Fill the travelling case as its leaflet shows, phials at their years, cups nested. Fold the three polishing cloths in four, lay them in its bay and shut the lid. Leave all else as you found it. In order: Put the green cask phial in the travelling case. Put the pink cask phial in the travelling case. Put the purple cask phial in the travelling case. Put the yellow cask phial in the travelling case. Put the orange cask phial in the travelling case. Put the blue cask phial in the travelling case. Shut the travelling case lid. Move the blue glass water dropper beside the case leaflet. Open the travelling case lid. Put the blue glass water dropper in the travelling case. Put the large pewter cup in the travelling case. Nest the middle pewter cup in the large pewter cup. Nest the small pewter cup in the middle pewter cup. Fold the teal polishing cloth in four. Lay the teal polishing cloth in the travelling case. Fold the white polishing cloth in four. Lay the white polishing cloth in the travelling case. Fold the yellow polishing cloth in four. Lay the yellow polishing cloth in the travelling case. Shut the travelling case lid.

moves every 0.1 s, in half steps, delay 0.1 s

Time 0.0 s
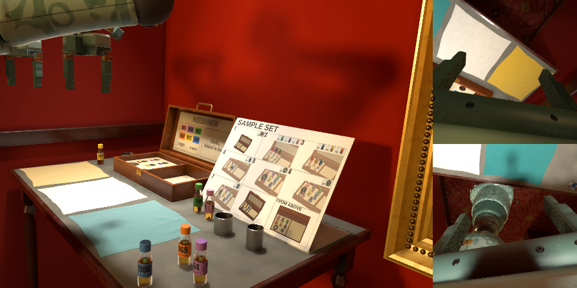C511 R424511464500600500588500453110e470467409 L360514511499600500412499547110e289458525

hold
E492510
E472534
E449561
E436577
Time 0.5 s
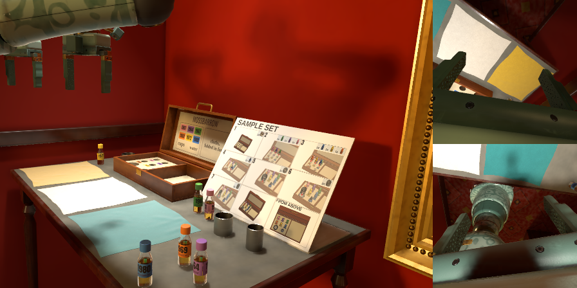C511 R424511464500600500588500453110e470467409 L360514511499600500412499547110e289458525

E440572
E461548
hold
hold
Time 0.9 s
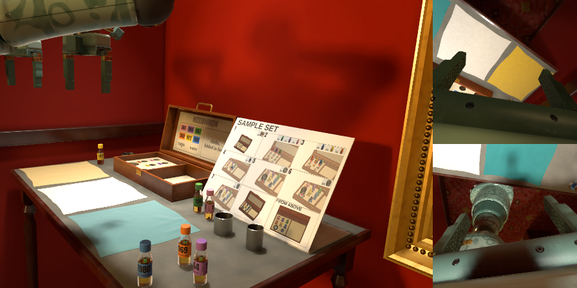C511 R424511464500600500588500453110e470467409 L360514511499600500412499547110e289458525

hold
hold
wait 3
B501500495
B502499486
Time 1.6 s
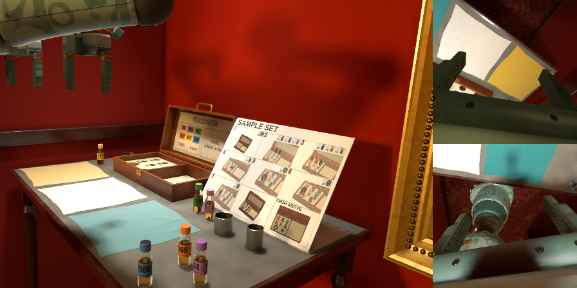C511 R424511464500600500588500453110e470467409 L360514511499600500412499547110e289458525

B504499477
R501500498 B506499468
L500500500 B507498459
B508498451
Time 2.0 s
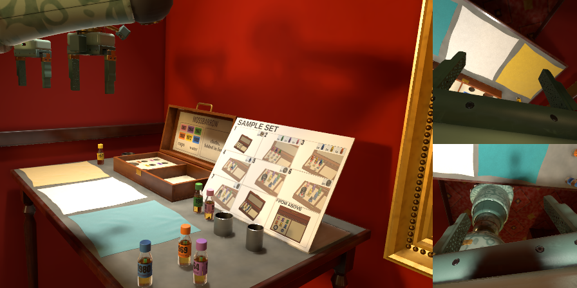C511 R429511459500600500584500446110e471467402 L369514510499600500416499554110e298458529

B510498444
B511497437
B512496432
B513496427
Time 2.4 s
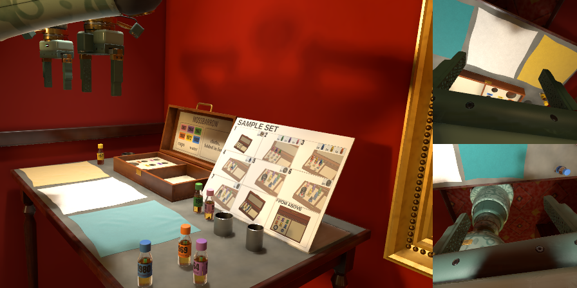C511 R439511445500600500574500432110e470467383 L389514506499600500426500568110e320458536

B513497423
B513496420
B514496418
B515496418
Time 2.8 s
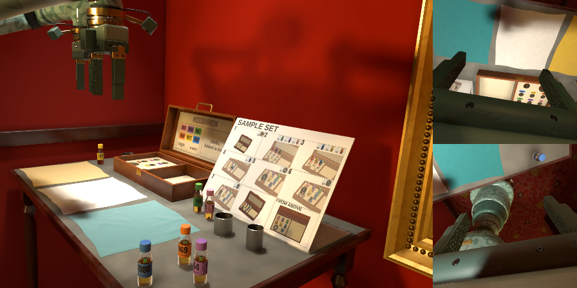C511 R449511424500600500556500417110e465467357 L414514495499600500444500583110e353458540

B514496419
B514496420
B513496422
B512496427
